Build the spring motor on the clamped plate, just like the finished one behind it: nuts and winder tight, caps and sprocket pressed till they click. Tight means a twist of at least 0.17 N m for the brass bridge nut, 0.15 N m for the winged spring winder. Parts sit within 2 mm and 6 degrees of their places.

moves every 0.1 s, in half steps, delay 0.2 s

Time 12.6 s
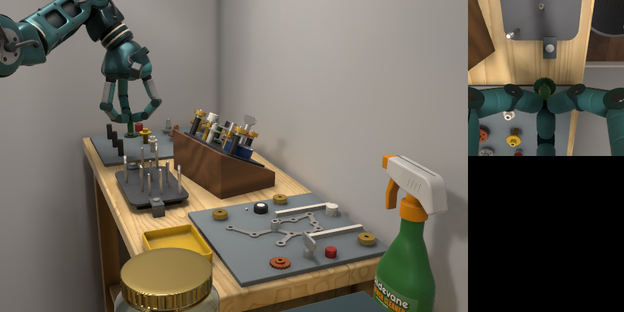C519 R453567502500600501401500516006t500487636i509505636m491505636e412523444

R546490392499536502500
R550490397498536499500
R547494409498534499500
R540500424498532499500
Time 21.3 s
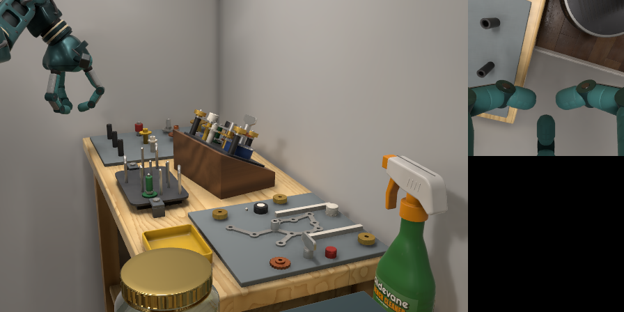C519 R418567524500600500401500483023t500480637i517510637m483510637e399525458

hold
hold
R512502515500494500500
R527506536500488500500
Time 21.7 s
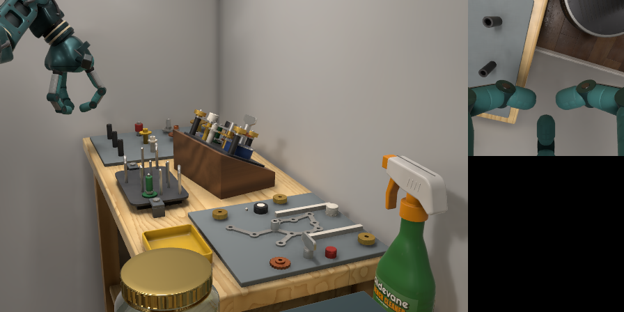C519 R418567525500600500401500483023t500480637i517510637m483510637e399525458

R541508556500480500500
R552510568500474500500
R558510573500470500500
R560510577502468501500
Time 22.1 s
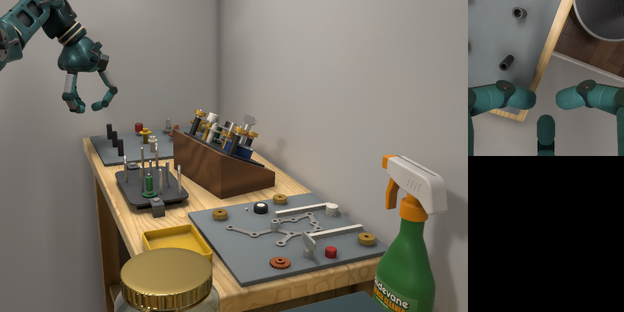C519 R424568533500600499404500473023t500480637i517510637m483510637e400524462

R560510577502468501500
R560510577503468499500
R555508571501468498500
R545508561501472498500
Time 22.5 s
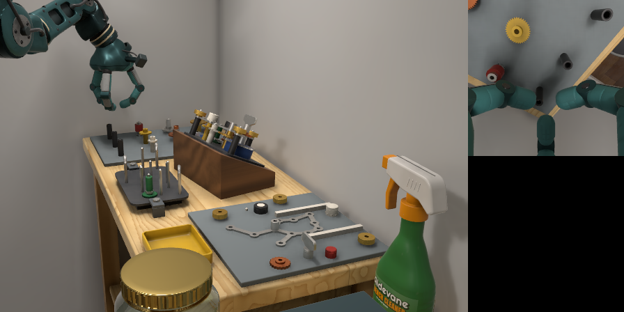C519 R437571548499600499412499453023t500480637i517510637m483510637e406519475

R531516541503482499500
R520524524
R510518511
hold
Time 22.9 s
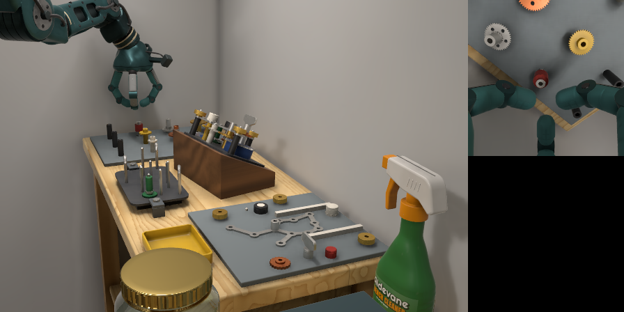C519 R445574559500600499421500439023t500480637i517510637m483510637e412514485

hold
hold
R498518499t500502499i499499499m502499499
R498536499t500504498i496497497m505497497
R497542498t500502499i499499499m502499499
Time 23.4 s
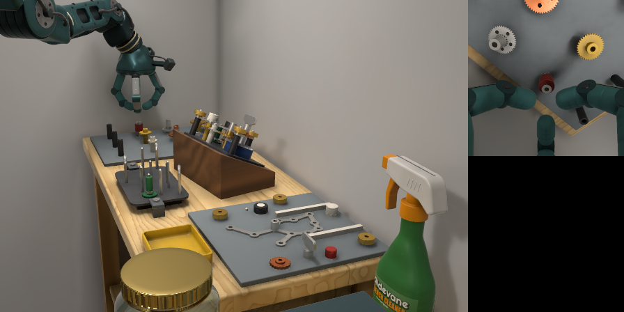C519 R446575560500600500421500439023t500480637i517510637m483510637e413513486

R498534499t500503499i496498498m504498498
R500520500t500499501i501500501m499501501
Rt500501500i499499500m502499500
R500500500t500499501i501501502m498501502
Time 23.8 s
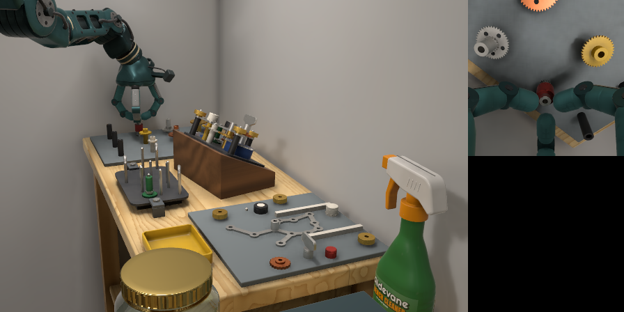C519 R446582560500600500421500439017t500483635i515508635m486508635e413512487

Rt500502500i499500501m501499501
Rt500504501i497498501m503498501
hold
Rt500504500i496498500m504498500
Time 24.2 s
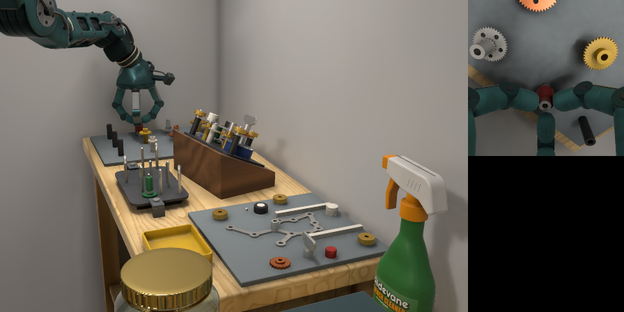C519 R446583560500600500421500439016t500484636i514508636m486508636e413512487

Rt500505500i496498500m504497500
Ri496498500m504497500
Rt500500499i498499499m502499498
Rt500502497i496498496m504497496
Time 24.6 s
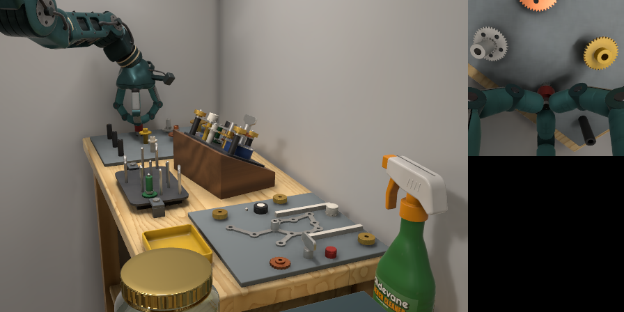C519 R446583560500600500421500439007t500488637i511506637m490506637e413512487

hold
hold
Ri495497496
Rt500503498m505497497
Rt500504497i494496495m505497496
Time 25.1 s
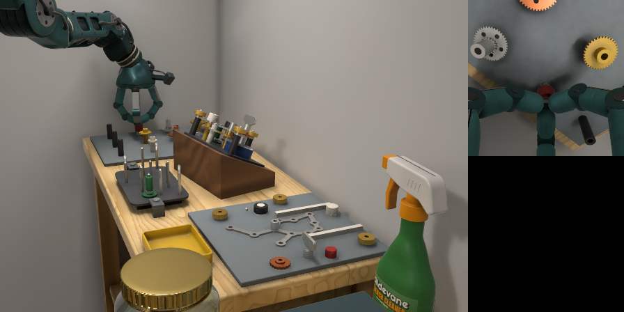C519 R446583560500600500421500439006t500488636i510506636m491505636e413512487

R500498500m506497495
R501478498t500505497i493496495m507496495
R503452495i492495494
R507434476
R513434456500502500500
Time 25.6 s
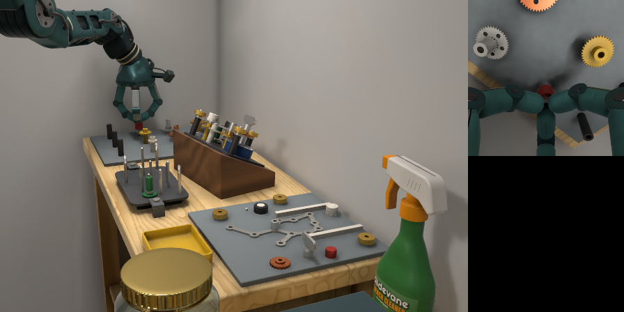C519 R446580560500600500421500439006t500488636i510506636m491505636e413512487

R517454442500512500500
R518476436499524502500
R522490422497528501500
R529492407498528499500
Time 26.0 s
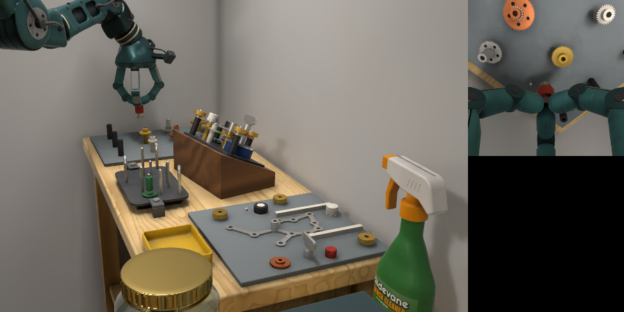C519 R448569551500600501418501443006t500488636i510506636m491505636e412517479

R531492397500528500500
R530490394500528500500
R530490394497528501500
R532490395497528501500
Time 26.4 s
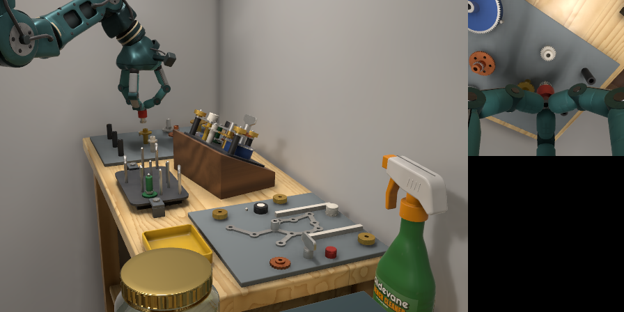C519 R454567531500600501408500461006t500488636i510506636m491505636e410522467

R532492395498528499500
R531492397498528499500
R532492395498528499500
R532490395500528500500
